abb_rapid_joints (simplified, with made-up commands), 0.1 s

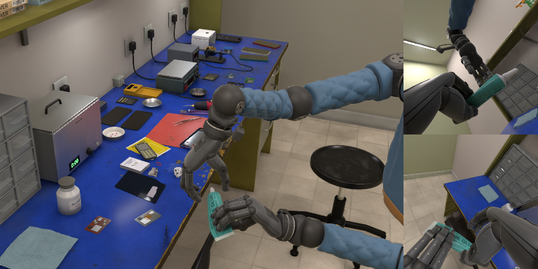R joints 84 11 -44 52 40 -97 44, 696 -167 967, -29 18 -94, 90 -29 -33, 51, tips 17 13 124, 27 80 125, 6 81 125, -16 81 121. L joints 54 -4 -69 59 -80 -45 117, 694 -116 912, 90 -28 -33, -32 9 -94, 8, tips 16 -33 124, 25 -60 125, 6 -56 124, -13 -52 121. Torso joints 299. Camera 1112 643 1616, -38 -79 -48, -91 41 3
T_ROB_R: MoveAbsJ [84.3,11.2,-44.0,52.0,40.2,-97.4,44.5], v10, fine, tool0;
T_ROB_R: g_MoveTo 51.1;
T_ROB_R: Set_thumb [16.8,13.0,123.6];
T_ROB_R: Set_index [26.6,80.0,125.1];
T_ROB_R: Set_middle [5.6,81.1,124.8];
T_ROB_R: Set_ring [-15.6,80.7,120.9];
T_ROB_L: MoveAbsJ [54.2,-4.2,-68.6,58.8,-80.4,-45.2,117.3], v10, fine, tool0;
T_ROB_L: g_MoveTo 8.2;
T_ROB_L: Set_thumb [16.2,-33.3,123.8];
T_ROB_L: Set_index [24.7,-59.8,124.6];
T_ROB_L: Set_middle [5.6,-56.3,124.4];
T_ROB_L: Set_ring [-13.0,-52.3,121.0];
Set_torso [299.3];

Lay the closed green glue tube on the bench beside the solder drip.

T_ROB_R: MoveAbsJ [84.0,11.0,-44.1,51.2,40.3,-97.0,43.6], v40, fine, tool0;
T_ROB_R: g_MoveTo 51.4;
T_ROB_R: Set_thumb [16.9,13.1,123.6];
T_ROB_R: Set_index [27.1,80.2,125.2];
T_ROB_R: Set_ring [-15.6,80.4,120.7];
T_ROB_L: g_MoveTo 0.0;
T_ROB_L: Set_thumb [16.8,-43.2,120.9];
T_ROB_L: Set_index [24.7,-55.1,123.0];
T_ROB_L: Set_middle [5.6,-53.4,122.8];
T_ROB_L: Set_ring [-13.1,-50.2,119.9];
